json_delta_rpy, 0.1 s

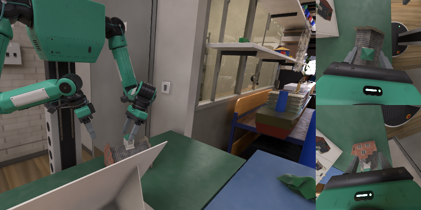R 417 -51 187, 7 33 -94, -98 21 0, 62. L 476 88 163, -9 -38 -92, -98 21 1, 67. Base. Camera 1081 -341 488, -69 69 -24, 69 72 7

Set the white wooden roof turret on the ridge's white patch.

{"left": {"position": {"x": 1.8, "y": 9.7, "z": 11.9}}}
